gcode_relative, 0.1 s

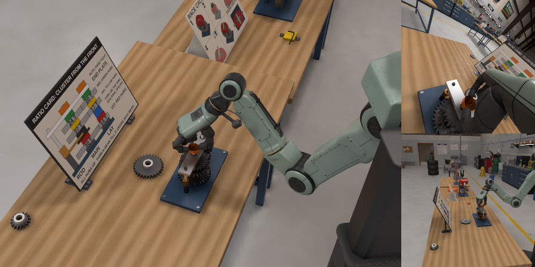R 359 443 150, 0 0 -100, -12 99 0, 16, tips 23 32 128, 24 81 131, 8 54 75, -14 51 67. Base. Camera -743 547 1464, 66 -8 -75, -11 -99 0

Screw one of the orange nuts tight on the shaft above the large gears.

G91 G1 X0.0 Y0.3 Z-2.4 A0.5 B-0.1 C0.1 S1.0
